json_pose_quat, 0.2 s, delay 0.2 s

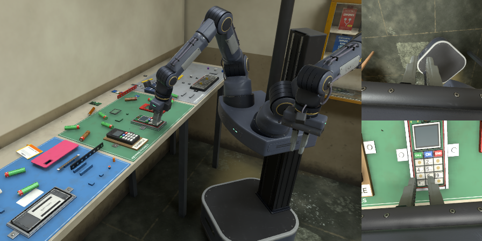R 515 -51 893, 18 -19 -97, -72 -70 0, 20. L 200 473 1024, 0 0 -100, 58 -82 0, 15. Base. Camera 772 1070 1535, -27 -83 -49, -95 31 1
{"right": {"position": [0.515, -0.051, 0.893], "rotation": [0.052, 0.913, -0.386, 0.119], "gripper": 0.020}, "left": {"position": [0.200, 0.473, 1.024], "rotation": [0.002, 0.953, 0.302, 0.001], "gripper": 0.015}, "base": [0.000, 0.000, 0.000]}

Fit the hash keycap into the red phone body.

{"right": {"position": [0.496, -0.109, 0.922], "rotation": [0.049, 0.911, -0.394, 0.111]}}
